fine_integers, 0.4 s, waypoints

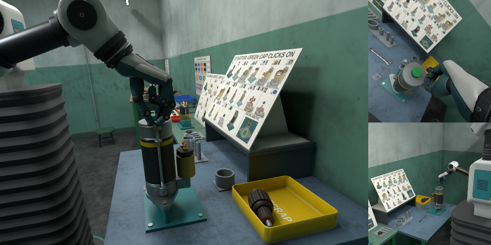R 486 -502 251, 0 0 -100, 98 20 0, 0, tips 15 39 124, 24 54 125, 6 55 125, -10 42 57, -22 41 52. Base. Camera 460 -973 361, 18 95 -25, 98 -20 -7
48637,-50175,25113,19898,24303,-28,8,1470,3918,12404,2403,5364,12490,625,5489,12524,-976,4169,5708,-2151,4091,5220,0,0,0

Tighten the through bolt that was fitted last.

48622,-50007,24992,27687,14915,-23,0,1590,4903,12082,2263,4891,12312,617,4879,12313,-1055,4234,5579,-2138,4149,5091,-3,0,-1
